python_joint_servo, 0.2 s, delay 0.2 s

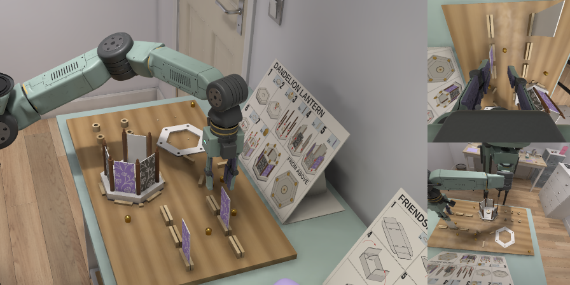R joints 14 114 92 71 66 97 -157, 589 -468 179, -1 1 -100, -94 33 1, 36. Torso joints 607. Base. Camera -122 -1272 1054, 53 62 -58, 78 -62 5
arm.servo_j([0.252, 1.996, 1.605, 1.239, 1.150, 1.684, -2.737])
arm.gripper.move(0.036)
torso.move(0.607)
base.move(0.000, 0.000, 0.000)

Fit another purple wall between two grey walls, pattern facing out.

arm.servo_j([0.260, 1.987, 1.620, 1.234, 1.160, 1.665, -2.771])
